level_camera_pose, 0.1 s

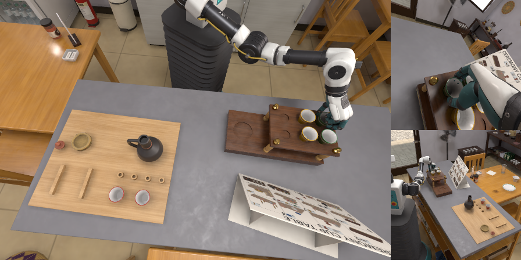R 525 612 321, 0 100 0, 56 0 -83, 42, tips 15 16 124, 24 74 126, 6 73 125, -10 43 56, -22 42 51. Base. Camera 791, 2 91 40, 100 -3 0
R631653330500600500556500417042t500500500i500500500m500500500r500500500l500500500 B500500500

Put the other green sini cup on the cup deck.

R631653330500600500556500417047t500497500i500504500m500504500r500499500l501500501
